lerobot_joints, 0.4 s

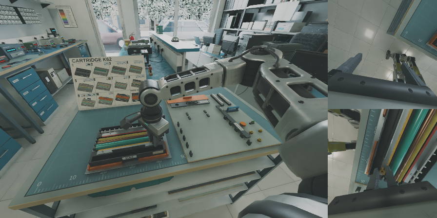R joints 100 37 -107 113 94 -77 -35, 391 -122 63, 0 0 -100, 95 33 0, 19. L joints 2 112 10 113 115 -92 25, 334 390 220, 0 0 -100, 0 -100 0, 110. Torso joints 421. Base. Head -25 37. Camera 119 -37 428, 72 -34 -60, -42 -91 0
{"right_j1.pos": 100.3, "right_j2.pos": 37.3, "right_j3.pos": -106.7, "right_j4.pos": 113.0, "right_j5.pos": 93.7, "right_j6.pos": -77.2, "right_j7.pos": -34.9, "right_grip.pos": 17, "left_j1.pos": 2.1, "left_j2.pos": 112.1, "left_j3.pos": 10.1, "left_j4.pos": 113.2, "left_j5.pos": 115.1, "left_j6.pos": -91.9, "left_j7.pos": 25.2, "left_grip.pos": 100, "t1.pos": 421.0, "forward.pos": 0.0, "left.pos": 0.0, "turn_left.pos": 0.0, "pan.pos": -25.1, "tilt.pos": 36.9}

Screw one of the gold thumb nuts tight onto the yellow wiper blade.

{"right_j1.pos": 99.4, "right_j2.pos": 37.4, "right_j3.pos": -105.6, "right_j4.pos": 112.9, "right_j5.pos": 93.3, "right_j6.pos": -78.2, "right_j7.pos": -83.3, "right_grip.pos": 17, "left_j1.pos": 2.1, "left_j2.pos": 112.1, "left_j3.pos": 10.1, "left_j4.pos": 113.2, "left_j5.pos": 115.1, "left_j6.pos": -92.0, "left_j7.pos": 25.2, "left_grip.pos": 100, "t1.pos": 420.7, "forward.pos": 0.0, "left.pos": 0.0, "turn_left.pos": 0.0, "pan.pos": -25.0, "tilt.pos": 36.9}
